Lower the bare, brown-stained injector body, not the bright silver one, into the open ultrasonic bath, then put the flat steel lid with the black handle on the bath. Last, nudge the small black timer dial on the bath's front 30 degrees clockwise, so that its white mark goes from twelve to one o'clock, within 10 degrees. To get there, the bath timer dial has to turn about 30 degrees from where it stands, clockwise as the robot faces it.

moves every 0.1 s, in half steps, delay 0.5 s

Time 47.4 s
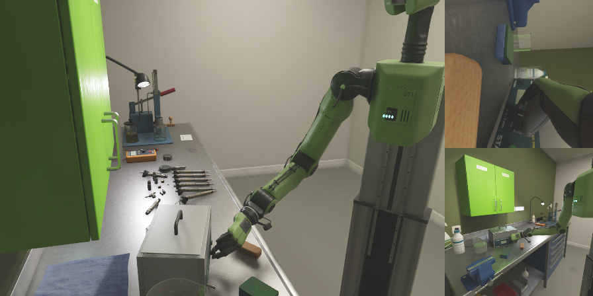C519 R497665465420559489497478402014t515526624i516566625m506544563r490542556e579624550

hold
R499502498t503517496i502483495
Rt501505499i500495499
R502502499t500499500i500501500
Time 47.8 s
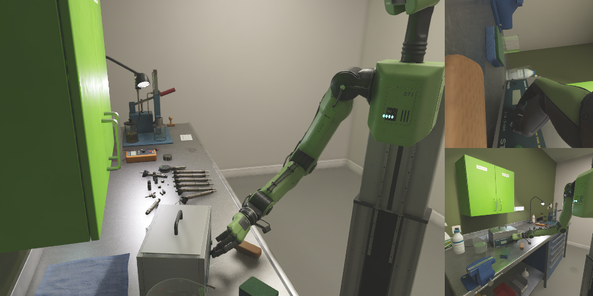C519 R497665466422559480497465406014t515527624i516566625m506545563r490543556e579624552

R504500499t500498500i500502500
R508496501t500497500i500503500
R515490504500498500500t501496500i500504500m500500501r500500501
R526478506500496500500t501488500i500513500m500499505r500498505
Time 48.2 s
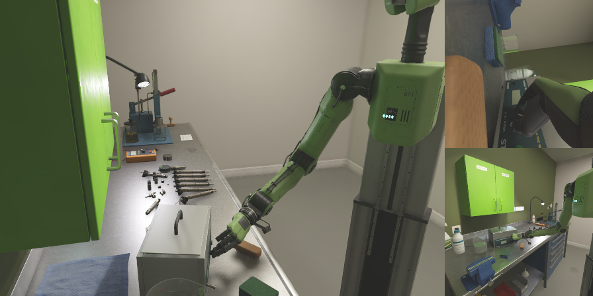C519 R497665466422559480497465406014t515526624i517566625m506545563r490543556e579624552

R535466508497494500500i499512500m500499506r500499505
R537452511497492502500m500500506r500499505
R532442511496490505500m500500506r500499506
R524440510497490507500m500500505
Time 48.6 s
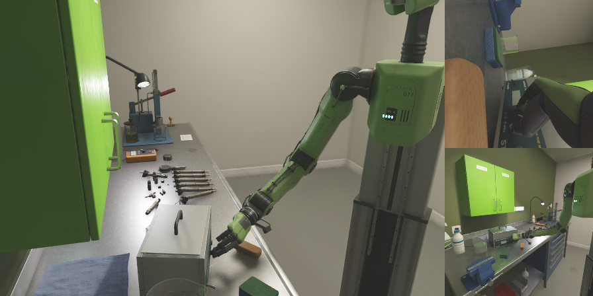C519 R498664466422559480497465406018t514523624i516569625m506545563r490543556e580624553

R516448506499492506500
R510460503m500500502
R504474502500498500500r500500501
R503488500
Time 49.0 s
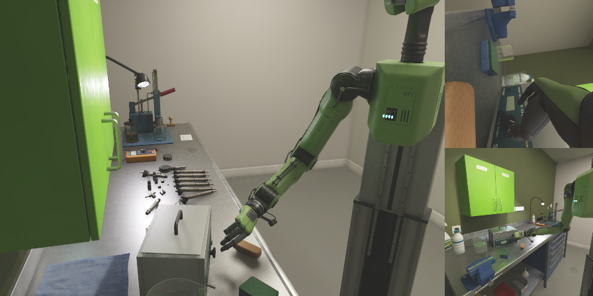C519 R505656467423558475503463407035t515512624i516581625m506544569r490541561e581621562

hold
hold
hold
hold
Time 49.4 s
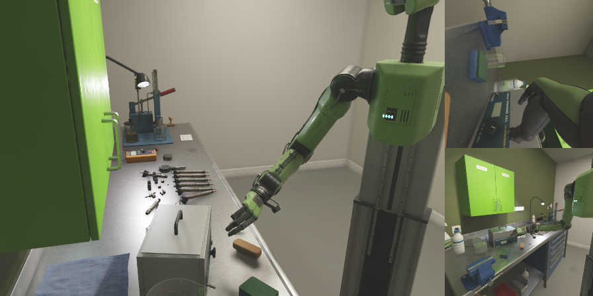C519 R508646468423556471508463408036t515512624i515582625m506544574r490540565e578618568

hold
R497500500
hold
hold
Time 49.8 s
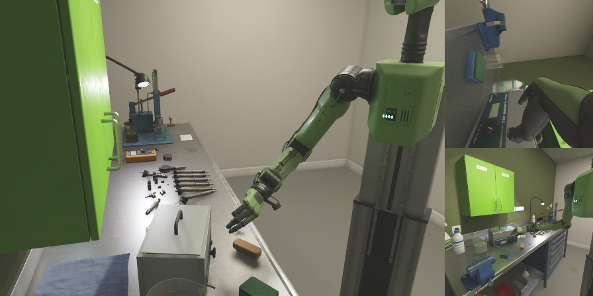C519 R508645468423556470508463408036t515512624i515582625m506544574r490540566e578617568

hold
hold
hold
hold
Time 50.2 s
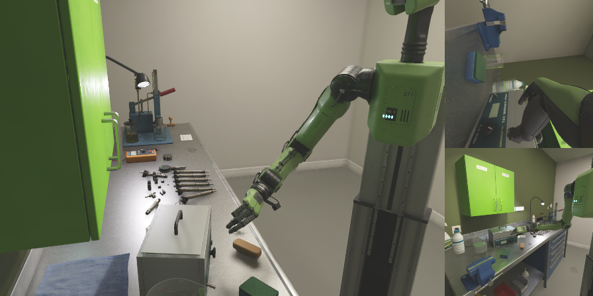C519 R508645468423556470508463408036t515512624i515582625m506544574r490540566e578617568

hold
hold
hold
hold
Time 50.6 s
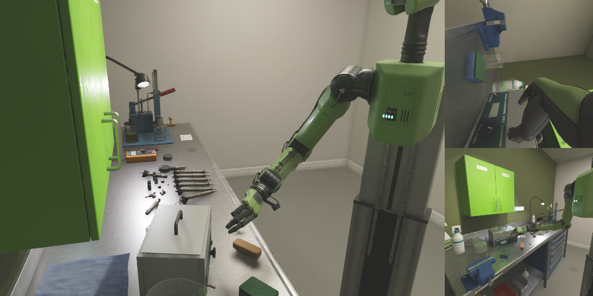C519 R508645468423556470508463408036t515512624i515582625m506544574r490540566e578617568

hold
hold
hold
hold
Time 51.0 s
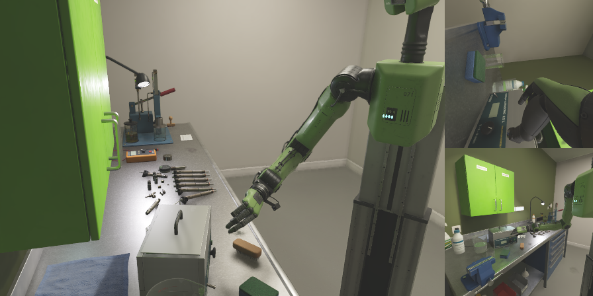C519 R508645468423556470508463408036t515512624i515582625m506544574r490540566e578617568

hold
hold
hold
hold
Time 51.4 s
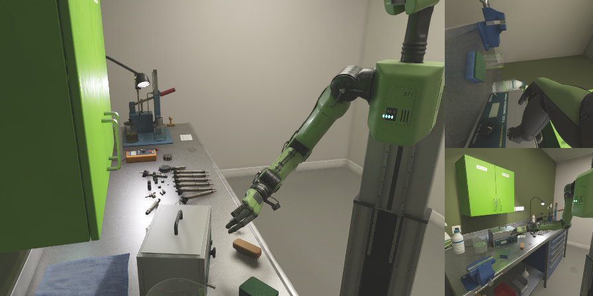C519 R508645468423556470508463408036t515512624i515582625m506544574r490540566e578617568

hold
hold
hold
hold
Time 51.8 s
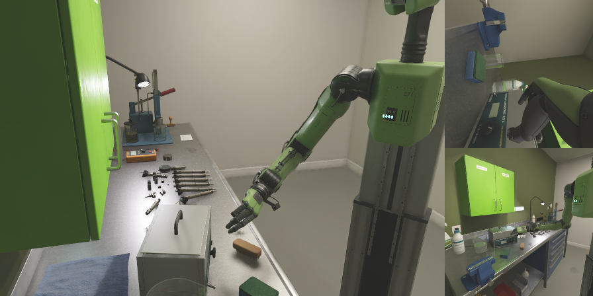C519 R508645468423556470508463408036t515512624i515582625m506544574r490540566e578617568

done
